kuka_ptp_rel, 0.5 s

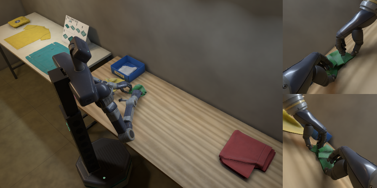R joints 69 33 -118 103 12 -21 18, 438 19 824, 35 35 -87, 61 61 50, 20, tips 17 31 124, 21 66 125, 4 66 126, -13 66 122, -27 68 110. L joints 88 45 -143 115 -44 -45 84, 420 118 826, 49 -11 -87, -84 19 -50, 23, tips 16 -28 125, 21 -66 126, 4 -66 125, -12 -67 122, -28 -68 109. Torso joints 574. Base. Camera -254 -1320 2305, 35 63 -69, 84 -53 -6

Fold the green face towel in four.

R: PTP_REL {A1 2.40, A2 4.44, A3 -2.08, A4 0.84, A5 2.39, A6 2.64, A7 0.76}
R: GRIP(28.9)
R: SET_thumb({thumb_x -0.8, thumb_y -2.8, thumb_z 0.0})
L: PTP_REL {A1 3.81, A2 6.46, A3 -0.73, A4 0.42, A5 -2.30, A6 8.57, A7 4.95}
L: GRIP(27.9)
L: SET_thumb({thumb_x -1.3, thumb_y -0.8, thumb_z -0.3})
L: SET_index({index_x 1.1, index_y 0.2, index_z 0.0})
